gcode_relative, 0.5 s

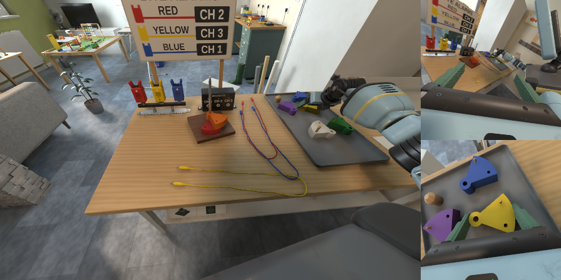R 684 -668 26, 59 -22 -78, -35 -94 -1, 89. L 318 323 328, 46 -88 -7, -85 -46 23, 110. Base. Head -15 46. Camera 219 -21 420, 67 -18 -72, -26 -97 0

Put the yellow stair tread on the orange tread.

T1 G91 G1 X0.2 Y4.8 Z48.9 A0.0 B0.0 C0.0 S78.9
